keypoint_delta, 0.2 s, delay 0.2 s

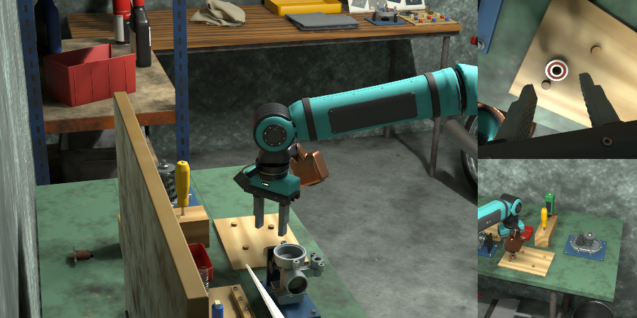R 71 793 1494, 0 100 1, -81 -1 58, 48. Base. Camera 1730, 0 39 92, 100 0 0

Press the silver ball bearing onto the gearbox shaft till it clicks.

R501513499499501500499501500 B500500500
